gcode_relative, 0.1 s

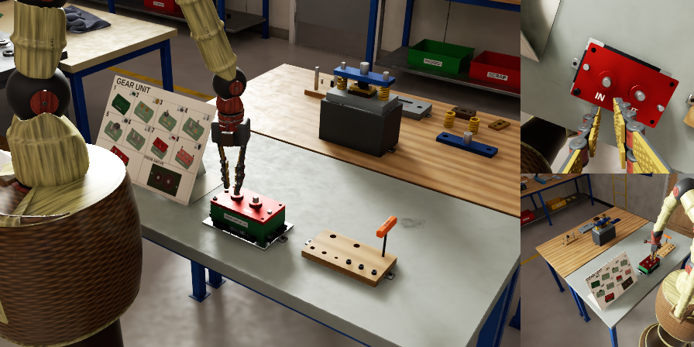R 441 -158 152, 1 0 -100, 50 -86 0, 19. Base. Camera -575 -1124 981, 66 56 -50, 65 -76 0

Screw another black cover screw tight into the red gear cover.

G91 G1 X4.7 Y-24.1 Z-4.0 A0.1 B0.2 C10.9 S22.1
